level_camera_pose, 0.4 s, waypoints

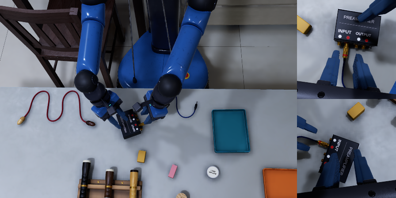R -178 1061 353, 38 87 -33, -65 0 -76, 29. L -82 1075 372, -39 91 -14, -30 2 95, 28. Camera 1151, -6 92 38, 100 7 0
R455765338538587467435500424029 L479769343461591486470502595028

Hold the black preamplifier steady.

R456766338537587467434499425029 L479769343460591486467500594028
